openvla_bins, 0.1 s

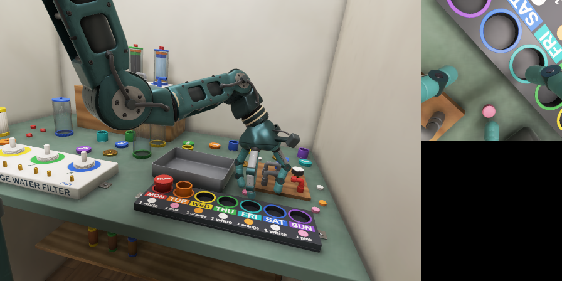R 110 111 589, -5 100 8, -99 -4 -11, 84, tips 0 -51 152, 43 25 152, -44 25 153. Base. Camera 317, 9 -95 -31

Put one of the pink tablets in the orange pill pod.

127 125 129 132 138 130 133 128 131 127 125 126 126 131 126 127 128 128 128
